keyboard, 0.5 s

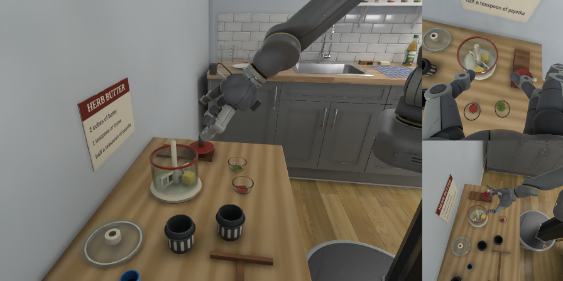R -13 291 665, -64 76 8, 3 -8 100, 76, tips 0 -50 176, 30 119 162, 0 49 178, -30 119 162. Base. Camera 468, 0 45 89, 100 0 0

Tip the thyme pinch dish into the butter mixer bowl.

> d46 f27 w24 q6 l1 z2
